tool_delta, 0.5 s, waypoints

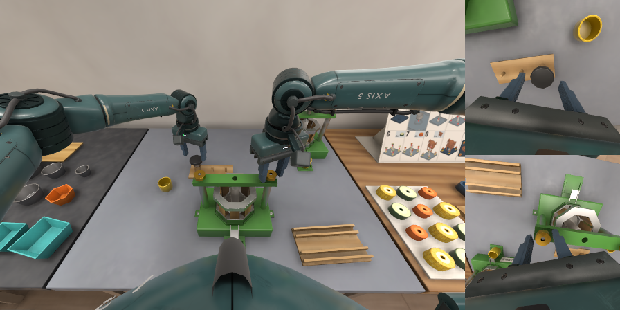R 97 320 274, 0 100 0, -93 0 -36, 39. L -143 427 460, 0 100 0, -93 0 36, 68. Base. Head 0 43. Camera 527, 0 68 73, 100 0 0

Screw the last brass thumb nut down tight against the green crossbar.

R500500500500500439461 L500500500 B500500500
